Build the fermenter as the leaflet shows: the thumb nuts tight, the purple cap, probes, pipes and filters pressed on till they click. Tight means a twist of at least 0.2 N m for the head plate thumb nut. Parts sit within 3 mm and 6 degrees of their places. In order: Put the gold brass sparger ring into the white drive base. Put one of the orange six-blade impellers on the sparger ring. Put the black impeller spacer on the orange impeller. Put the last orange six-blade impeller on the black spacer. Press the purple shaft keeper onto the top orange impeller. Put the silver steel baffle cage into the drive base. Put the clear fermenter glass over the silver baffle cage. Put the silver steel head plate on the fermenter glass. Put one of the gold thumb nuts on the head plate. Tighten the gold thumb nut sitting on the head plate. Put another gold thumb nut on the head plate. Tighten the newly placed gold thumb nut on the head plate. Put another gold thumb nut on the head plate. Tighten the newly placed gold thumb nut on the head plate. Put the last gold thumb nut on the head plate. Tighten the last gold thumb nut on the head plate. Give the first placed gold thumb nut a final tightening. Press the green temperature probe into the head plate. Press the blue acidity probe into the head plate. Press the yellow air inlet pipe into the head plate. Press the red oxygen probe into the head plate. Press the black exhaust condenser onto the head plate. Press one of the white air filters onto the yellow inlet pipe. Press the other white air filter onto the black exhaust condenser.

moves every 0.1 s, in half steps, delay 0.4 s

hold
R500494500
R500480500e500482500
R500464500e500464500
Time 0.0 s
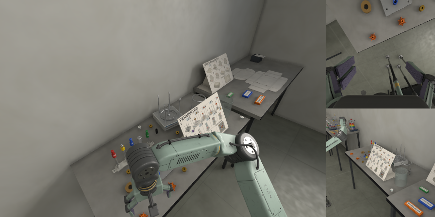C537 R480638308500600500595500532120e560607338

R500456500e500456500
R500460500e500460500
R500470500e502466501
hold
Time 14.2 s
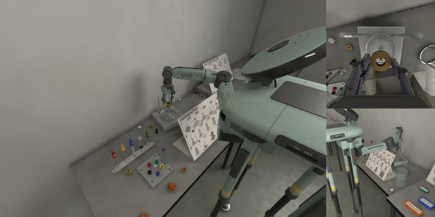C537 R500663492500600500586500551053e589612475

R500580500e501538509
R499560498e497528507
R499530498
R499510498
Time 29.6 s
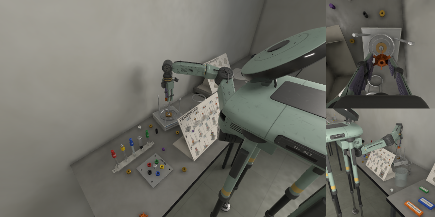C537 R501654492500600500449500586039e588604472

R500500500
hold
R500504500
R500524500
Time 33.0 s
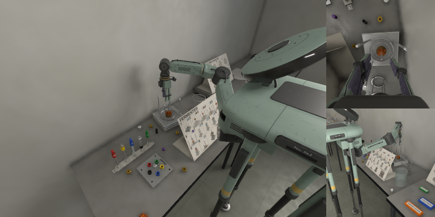C537 R495647488500600500456500590047e582602472

R467584438500508500500e477522508
R478594445500508500500e482526509
R487596451498508501500e488530510
R492600458498510501500e492536513
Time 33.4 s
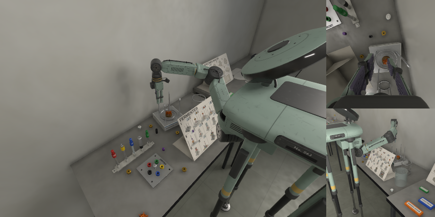C537 R482645473500600500462500592036e570602472

R496592464498508501500e490534511
R500572474500506500500e494528509
R500544486e496518505
R500522493
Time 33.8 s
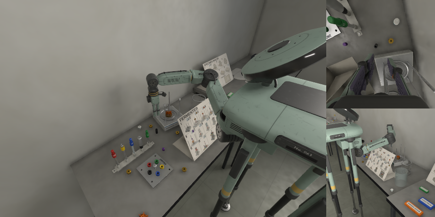C537 R477664461500600500467500595036e566608474

hold
hold
hold
Re502484496
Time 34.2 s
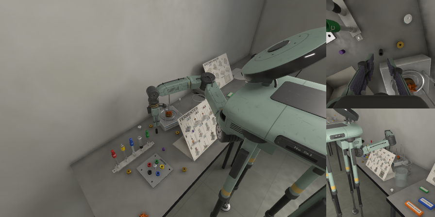C537 R476680455500600500472500596036e564614476

Re503458486
Re500442478
Re499436472
Re496438472
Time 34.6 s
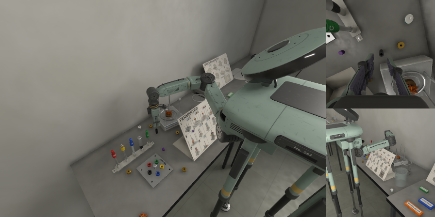C537 R476680454500600500472500596036e564614476

Re495444470
Re496462479
hold
hold
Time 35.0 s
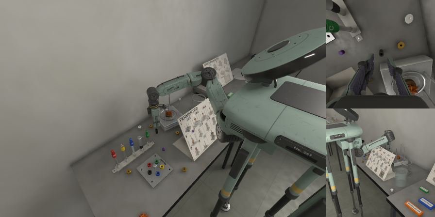C537 R476680455500600500472500596036e563603471

hold
hold
R501522502e502524513
R501546504e501550528
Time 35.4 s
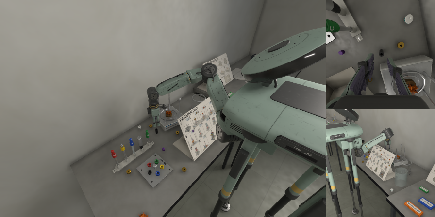C537 R476680454500600500472500596036e562595467

R501568504e500574536
R501572504e500584536
R500562500e502578529
R500548500e499552517
R500526500e499520506
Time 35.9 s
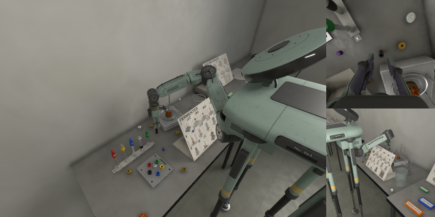C537 R476685455500600500472500596036e562601470

Re500500500
hold
R500500500500500500464
R500500500
